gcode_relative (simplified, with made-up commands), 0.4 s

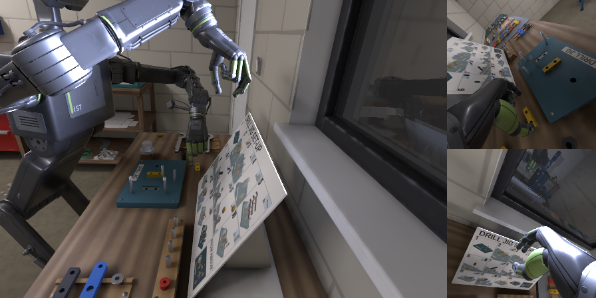R 583 -83 353, 0 0 -100, 100 0 0, 29, tips 15 25 124, 24 69 125, 6 69 125, -10 40 66, -21 39 60. L 436 84 61, 2 1 -100, -24 97 0, 47, tips 15 -4 124, 15 -89 125, 6 -44 74, -10 -40 66, -22 -39 60. Base. Camera 702 -674 478, -18 89 -43, 97 22 6

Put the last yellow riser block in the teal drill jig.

T1 G91 G1 X0.0 Y0.0 Z0.0 A0.0 B0.0 C0.0 S29.3
T2 G91 G1 X13.7 Y13.7 Z-12.6 A-0.2 B1.3 C6.7 S47.2
